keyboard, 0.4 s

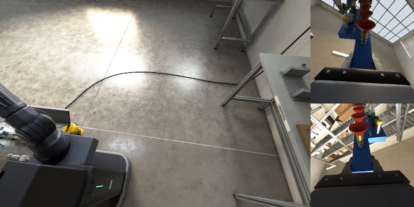R -917 507 153, -32 -46 -83, 89 -44 -11, 50. L -969 506 -278, -11 -44 89, -89 44 11, 50. Base. Camera 735, 0 87 50, 100 0 0

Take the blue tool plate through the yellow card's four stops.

R> d9 r6 s5 i2 j16 x10 L> d9 r5 s5 i2 q1 j16 x10
